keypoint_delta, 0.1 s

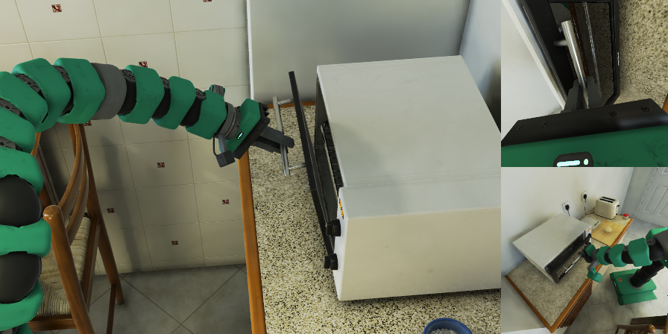R 35 911 992, 82 56 9, -56 83 -4, 12. Camera 1132, -3 70 72, 100 4 0

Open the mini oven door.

R455533494502493505517476506
